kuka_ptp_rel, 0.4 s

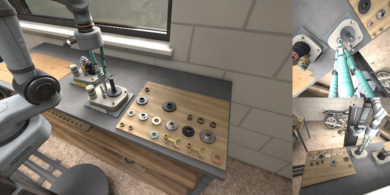R joints 28 -18 0 120 -20 71 -29, 445 -114 165, -1 0 -100, 0 -100 0, 27. Torso joints 721. Base. Camera 27 -577 557, 63 33 -70, 43 -90 -4

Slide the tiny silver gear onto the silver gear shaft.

PTP_REL {A1 -0.31, A2 0.55, A3 3.03, A4 5.75, A5 3.41, A6 -10.67, A7 3.25}
GRIP(18.2)
